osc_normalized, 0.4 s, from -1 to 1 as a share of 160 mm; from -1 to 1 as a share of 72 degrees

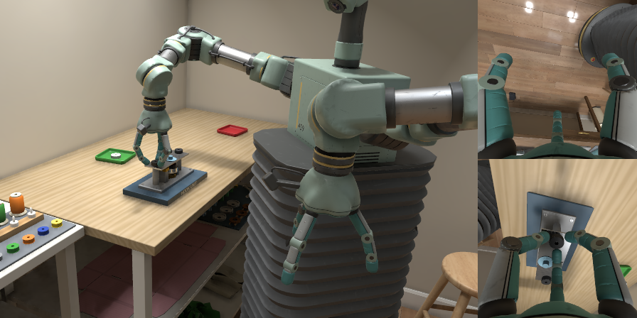R 466 -205 107, 0 -1 -100, 53 -84 0, 29, tips 0 -23 146, 20 11 146, -20 11 146. L 280 428 175, 0 0 -100, 0 -100 0, 142, tips 0 82 147, 71 -41 147, -71 -41 147. Base. Camera 599 954 555, -29 -89 -35, -96 29 6

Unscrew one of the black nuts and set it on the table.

[0.000, 0.000, 0.000, -0.002, -0.001, -0.671, 0.54, 0.000, 0.000, 0.000, 0.007, 0.003, 0.005, -0.005, 0.007, 0.002, 0.000, 0.000, 0.000, 0.000, 0.000, 0.000, -1.00, 0.000, 0.000, 0.000, 0.000, 0.000, 0.000, 0.000, 0.000, 0.000, 0.000, 0.000, 0.000]
